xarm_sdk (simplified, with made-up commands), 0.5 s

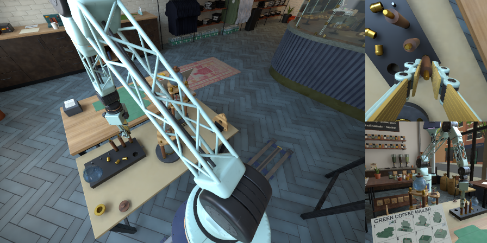R 746 130 876, 0 0 -100, 79 -61 0, 23. Base. Camera 43 163 1661, 53 -40 -75, -60 -80 0
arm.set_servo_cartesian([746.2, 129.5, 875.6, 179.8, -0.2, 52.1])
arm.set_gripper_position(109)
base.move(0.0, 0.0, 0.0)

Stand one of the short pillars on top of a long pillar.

arm.set_servo_cartesian([732.3, 110.1, 930.3, 179.9, -0.1, 52.1])
arm.set_gripper_position(1)
base.move(0.1, -0.1, 0.0)
